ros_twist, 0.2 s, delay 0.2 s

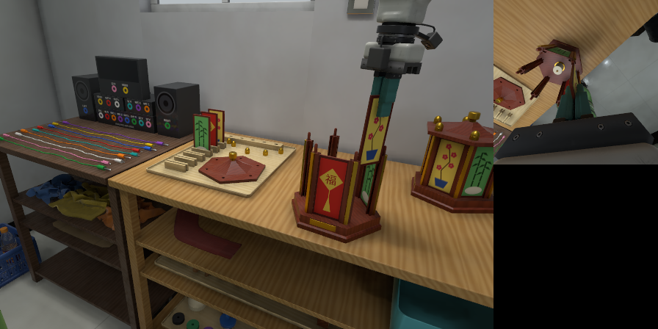R 520 -495 285, -2 2 -100, -56 -83 0, 7. Base. Camera -140 -537 415, 82 42 -39, 46 -89 3

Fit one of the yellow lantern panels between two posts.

twist: {linear: {x: -0.005, y: 0.001, z: -0.157}, angular: {x: -0.02, y: -0.05, z: 0.00}}
gripper: {position: 0.000}
cmd_vel: {linear: {x: 0.000, y: 0.000}, angular: {z: 0.00}}
